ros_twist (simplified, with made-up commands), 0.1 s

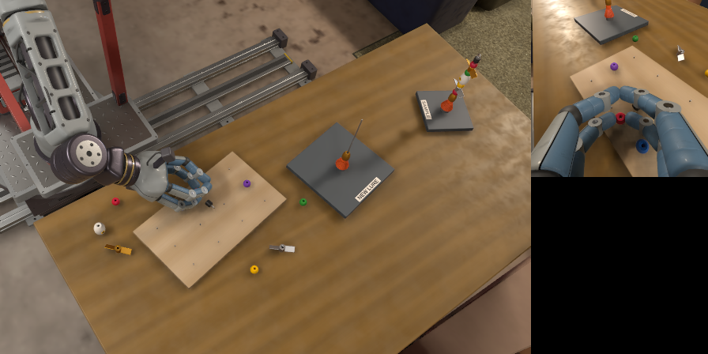R 754 127 43, 34 74 -57, 91 -42 0, 0, tips 18 -6 147, 18 7 147, -18 14 147, -18 -12 147. Camera 1207 -160 1011, -35 37 -86, 58 81 11

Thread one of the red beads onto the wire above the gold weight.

twist: {linear: {x: 0.021, y: 0.069, z: 0.155}, angular: {x: 0.00, y: 0.00, z: -0.18}}
gripper: {position: 0.000}
thumb: {thumb_x: 0.000, thumb_y: 0.000, thumb_z: 0.000}
index: {index_x: 0.000, index_y: 0.000, index_z: 0.000}
middle: {middle_x: 0.000, middle_y: 0.000, middle_z: 0.000}
ring: {ring_x: 0.000, ring_y: 0.000, ring_z: 0.000}
